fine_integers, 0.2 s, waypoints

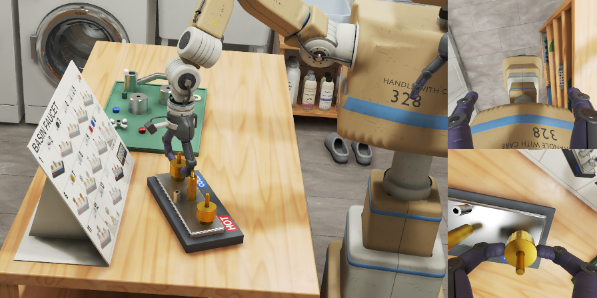R 284 -575 927, 0 0 -100, -79 -62 0, 36, tips 0 -29 130, 0 24 130. L 283 -8 1186, 0 0 -100, 0 -100 0, 126, tips 0 75 146, 0 -74 147. Base. Camera 1752 -336 1810, -87 -8 -48, -13 99 8
28418,-57482,92677,28243,-13718,20,3638,0,-2924,13010,0,2374,13003,28350,-850,118620,-31389,-8,36,12610,0,7456,14602,0,-7405,14655,0,0,0

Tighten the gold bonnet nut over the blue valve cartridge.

28459,-57332,92711,24497,-19645,-6,2110,0,-2154,12707,0,1004,12509,28364,-802,118616,-31390,-8,21,12610,0,7456,14602,0,-7405,14655,-24,-7,1
